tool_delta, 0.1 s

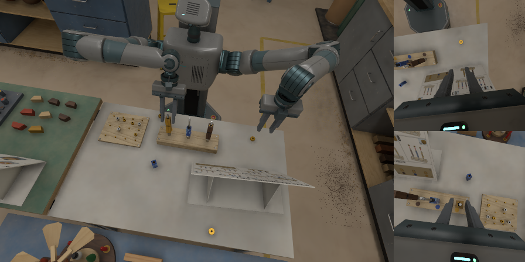R -74 764 519, -5 92 -39, -99 0 13, 36. L 315 671 432, 0 100 0, 99 0 -14, 36. Base. Camera 1756, 6 85 52, 100 -7 0

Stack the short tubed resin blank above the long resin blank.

R487501485500500500500 L500500500500500500500 B500500500
